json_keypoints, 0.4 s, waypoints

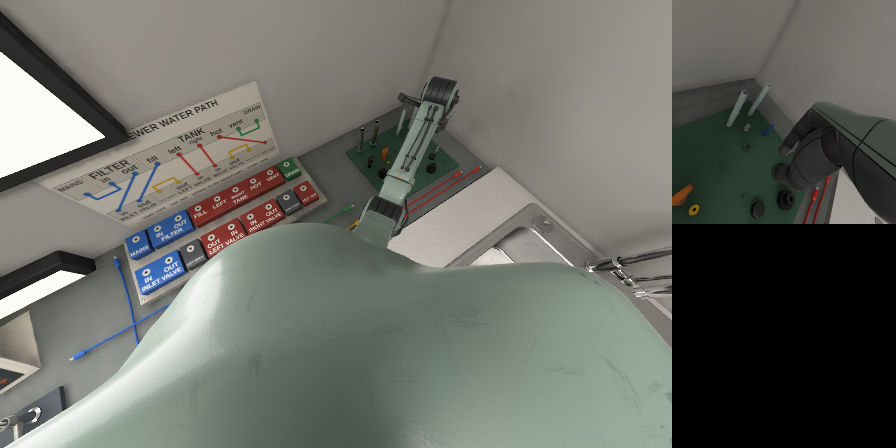R 572 -533 1027, -2 1 -100, 53 -85 -2, 7, tips 20 37 148, 21 75 150, 8 53 90, -13 49 80. Base. Camera 87 -21 1641, 38 -14 -91, -34 -94 0
{"arm": {"points": [574.0, -534.1, 1146.9, 564.5, -521.5, 1027.1, 579.0, -544.9, 1026.7], "thumb": [19.6, 37.3, 148.5], "index": [20.8, 75.1, 150.2], "middle": [8.1, 52.6, 90.0], "ring": [-13.4, 48.5, 79.8]}, "base": [0.0, 0.0, 0.000]}

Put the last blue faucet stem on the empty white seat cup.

{"arm": {"points": [645.3, -599.9, 1119.8, 638.0, -588.1, 999.8, 652.2, -611.4, 999.8], "thumb": [19.0, 37.2, 148.5], "index": [20.6, 75.3, 149.9], "middle": [8.1, 51.9, 89.7], "ring": [-13.4, 48.6, 79.2]}, "base": [0.0, 0.0, -0.001]}
